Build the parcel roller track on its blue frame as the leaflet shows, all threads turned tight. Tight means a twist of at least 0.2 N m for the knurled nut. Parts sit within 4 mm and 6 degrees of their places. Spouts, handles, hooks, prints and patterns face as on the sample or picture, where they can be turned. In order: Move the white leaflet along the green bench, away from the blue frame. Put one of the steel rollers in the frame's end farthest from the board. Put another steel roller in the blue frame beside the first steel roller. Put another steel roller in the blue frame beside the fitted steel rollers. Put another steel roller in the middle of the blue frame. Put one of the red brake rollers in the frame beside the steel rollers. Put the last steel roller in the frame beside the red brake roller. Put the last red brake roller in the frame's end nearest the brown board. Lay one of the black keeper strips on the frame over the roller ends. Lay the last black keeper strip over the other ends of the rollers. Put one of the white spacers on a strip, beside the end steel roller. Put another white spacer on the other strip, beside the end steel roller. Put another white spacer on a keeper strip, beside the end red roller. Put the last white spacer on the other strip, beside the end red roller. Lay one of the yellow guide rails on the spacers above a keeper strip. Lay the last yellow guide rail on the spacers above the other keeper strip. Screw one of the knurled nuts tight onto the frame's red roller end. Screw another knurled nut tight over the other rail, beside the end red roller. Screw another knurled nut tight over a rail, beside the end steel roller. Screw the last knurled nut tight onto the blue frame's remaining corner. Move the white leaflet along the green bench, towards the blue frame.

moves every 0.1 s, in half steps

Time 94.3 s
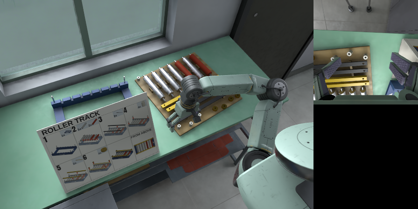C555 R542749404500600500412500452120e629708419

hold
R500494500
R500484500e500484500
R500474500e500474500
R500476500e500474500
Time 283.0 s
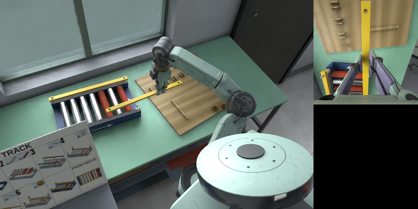C555 R513737439500600500546500411017e589701395

R393500456500506500500
R396500459
R395500457499504502500e429492525
R396498457499504502500e427498524
R396500457499504502500e422514531
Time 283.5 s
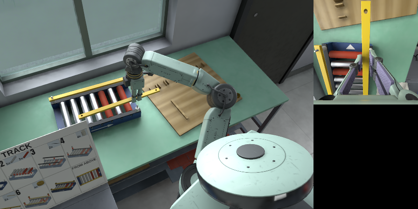C555 R486737428501600500543500410017e571697401

R399502461499504502500e419516529
R410506465499504502500e425508519
R428508470e440500508
R443510475501504503500e455500505
R465514486
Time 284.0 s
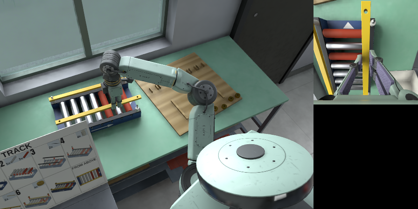C555 R467738420500600500540500408017e554699405

R483514495
R494510498
hold
hold
hold
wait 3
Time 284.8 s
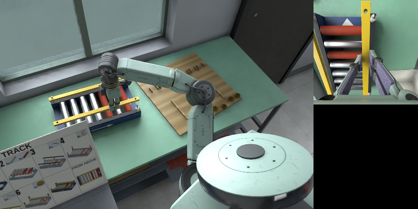C555 R465740419500600500539500408017e552699405

R506500492
R510504480
R510508476
R509512478
R507512488498500499500
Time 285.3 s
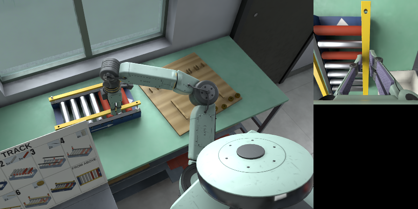C555 R467742415500600500539500408017e555699405

R504510495
R500508500
R496506498500502500500
R498508499
R500510500500500500500
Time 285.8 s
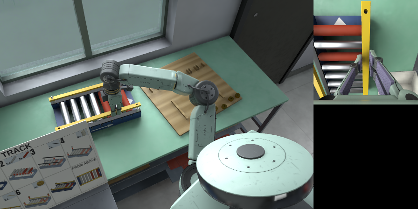C555 R467745414500600500539500408017e555700405

hold
hold
hold
R500508500
R500516500
R501514498
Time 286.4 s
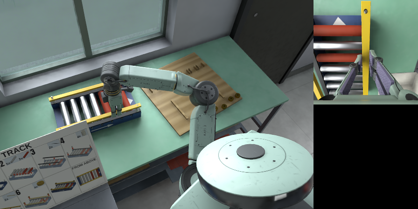C555 R467747415500600500539500408017e556701406

hold
hold
R500500500500498500500
hold
hold
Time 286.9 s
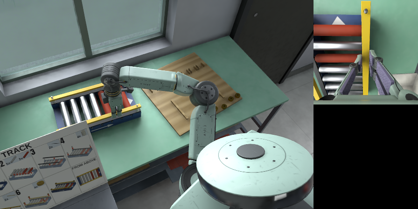C555 R467748414500600500540500408017e556701406

hold
R500500500
R500504500
R500506500500500500510
R500504500500500500508
R500502500
hold
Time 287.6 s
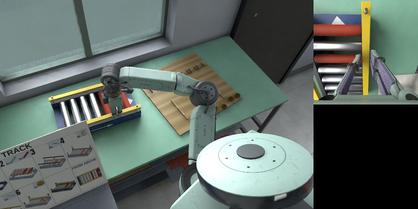C555 R467748414500600500540500408026e556701406

hold
hold
R500488500
R500476500500498500511
R506472500500492500500
R512476503500482500500
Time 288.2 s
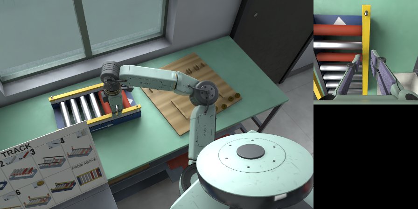C555 R467745414500600500542500409031e556700406

R517482505500472500500
R520488504500464500500
R526494504500460500500
R530496506500458500500
R534496507500460500500
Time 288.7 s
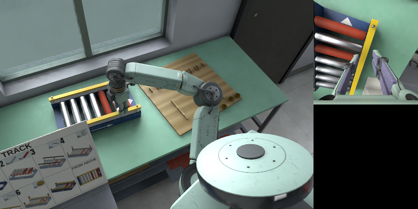C555 R473742416500600500567500426037e561702406

R538496507500460500500
R544498508500460500500e538524503
R550500510500460500500e542528502
R554500511500460500500
R556500510500460500500
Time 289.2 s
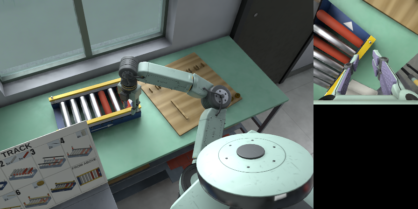C555 R485741418500600500589500454037e570708406

R556502510500458500500e547516491
R552504511500460500500e546498482
R546504508501460498500e542496483
R543502507501460498500e535506488
R541502506500458500500e535496482
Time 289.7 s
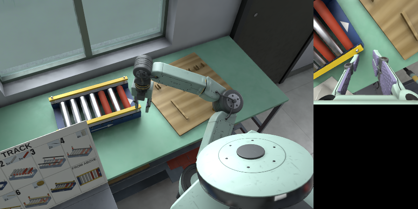C555 R496742420500600500599500485037e582710403

R542502509498460499500e536494480
R542502509500460500500e532504485
R540502508500460500500e532504485
R540504508500460500500e535494478
R541502506500460500500
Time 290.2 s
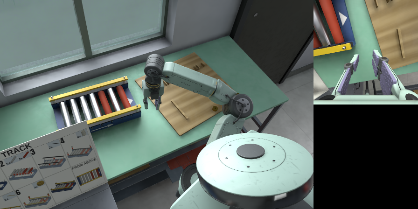C555 R507743422500600500598500521037e591709398

R540502508500460500500e531506482
R540502508500460500500e531496478
R540502508501460498500e531498478
R540502508500460500500e528508484
R540502508500460500500e529500477
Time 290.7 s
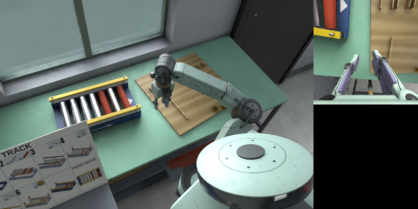C555 R518743424500600500582500557037e599710393

R542502509500460500500e530496474
R541502506501460498500e528496475
R540502508500460500500e527492472
R540504508500460500500e525498476
R542502509500460500500e525508480
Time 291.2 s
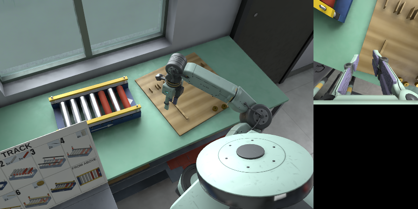C555 R529744426500600500557500582037e606709387

R540502508500458500500e525500476
R540502508500458500500e523496475
R541502506500460500500e521508481
R541502506500460500500e522506479
R542504509500460500500e520496473
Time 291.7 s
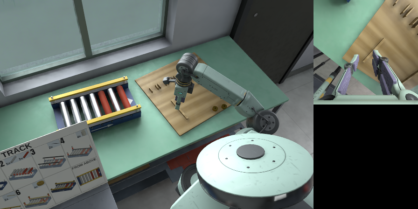C555 R539745428499600500524501597037e612711381

R542502509501460498500e520500478
R542502509501460498500e519506480
R540502508500460500500e517496475
R540502508500460500500e517498475
R541502506500460500500e517506481
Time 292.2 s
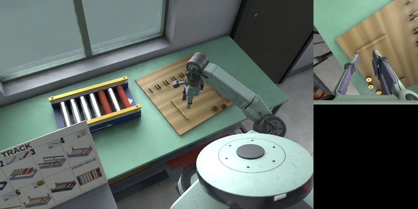C555 R549745430500600500493500600037e617710375

R542504509500458500500e516498476
R540504508500460500500e514494476
R540502508500460500500e515504480
R540502508500460500500e513500479
R546504508500458500500e513494473
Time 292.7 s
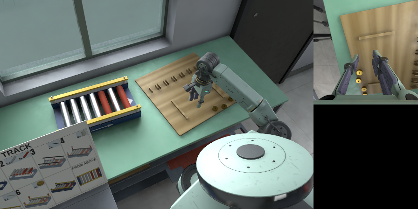C555 R560746432500600499455500589037e620711370

R551502508503458499500e514502476
R551504508503460499500e515508478
R550506510500460500500e512496477
R548508509500460500500e512498477
R544508508500460500500e510510487
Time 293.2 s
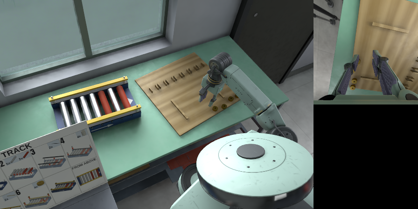C555 R573747434500600500426500567037e624711363

R540510508500460500500e509512489
R537512509501460498500e505492483
R532512507501460498500e506496485
R528512505501460498500e508508490
R524514504500462500500
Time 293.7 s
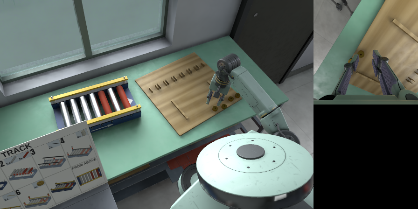C555 R582750436500600500407500537037e626712360

R520512504500466500500
R510508502500478500500
hold
R500500500
hold
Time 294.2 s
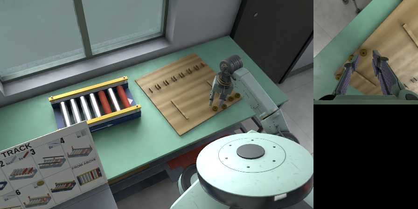C555 R585752436500600500402500522037e627715360

hold
hold
R508514501500496500500
R514526502500494500500e505500489
R512530503e503492486
R504522502e501486487
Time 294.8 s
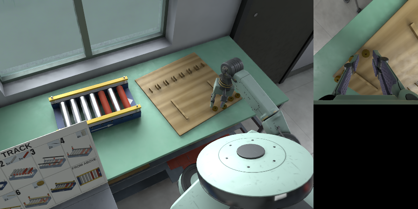C555 R587756437500600500402500519037e628715359

R500514500e500494494
Re500496496
hold
hold
hold
R500508500
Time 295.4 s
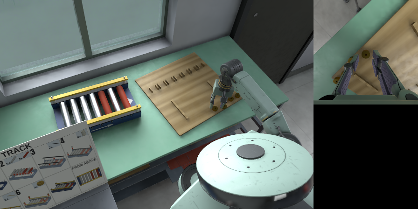C555 R587758437500600500402500519037e627713358

R501516498
R501526498
R501530498
R501526498
R500518500
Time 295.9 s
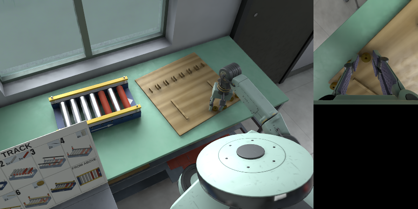C555 R587763436500600500402500519037e629716357

hold
hold
R500500500
R500500500500498500477
hold
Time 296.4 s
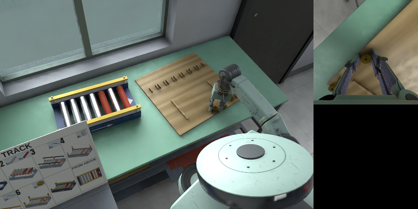C555 R587764436500600500402500518032e629717357

hold
hold
hold
hold
hold
hold
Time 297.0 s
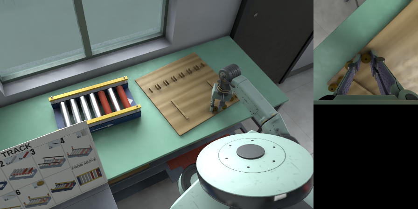C555 R587764436500600500402500518024e629717358

R500490500
R500476500
R500450500
R498430499
R484416498500496500500
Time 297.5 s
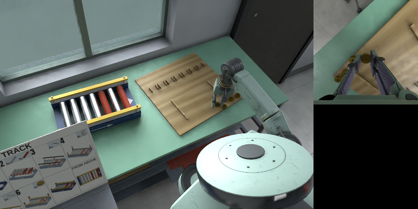C555 R586754436500600500402500518024e627713358

R465416496500490500500
R444436494500478500500
R429456494500468500500
R410476493500464500500
R398486490500464500500e469484544
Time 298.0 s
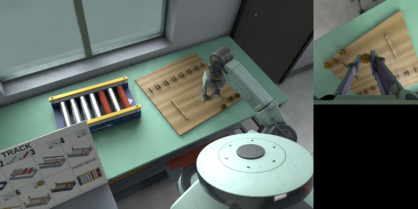C555 R569741435500600500400500495024e622706364

R394494489500464500500e466486545
R392498490500462500500e464490550
R394502491499462502500e461496553
R394500491499460502500e457508562
R396500490499462502500e454514565
